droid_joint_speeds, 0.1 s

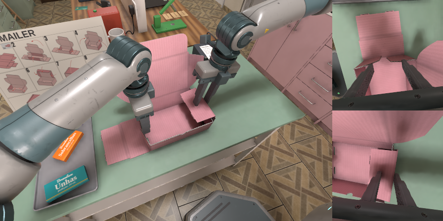R joints 111 30 -105 114 -77 71 -88, 542 -72 86, 5 13 -99, -21 -97 -14, 35. L joints 98 36 -89 108 94 -91 151, 590 150 89, 8 -2 -100, 98 -18 8, 77. Torso joints 535. Base. Camera 305 245 552, 48 -32 -82, -56 -83 0

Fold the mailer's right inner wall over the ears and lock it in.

[0.00, 0.00, 0.00, 0.00, 0.00, 0.00, 0.00, 0.73, 0.00, -0.02, -0.01, -0.14, 0.18, -0.14, -0.19, 0.36, 0.000, 0.000, 0.000, 0.00]
